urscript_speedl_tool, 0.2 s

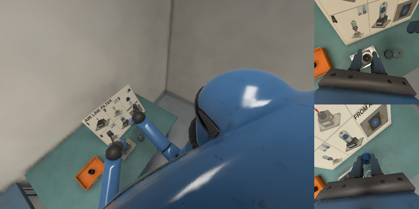R -158 754 408, -25 89 38, 89 6 45, 23. L -246 761 260, -19 84 51, 94 0 35, 28. Base. Camera 1763, 0 80 60, 100 0 0

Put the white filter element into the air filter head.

speedl(in_tool([0.000, 0.000, 0.000, 0.00, 0.00, 0.00]), a=5) # right
rq_move(255) # right
speedl(in_tool([-0.017, 0.037, 0.020, -0.04, 0.01, 0.08]), a=5) # left
rq_move(255) # left
set_base([0.000, 0.000, 0.00])
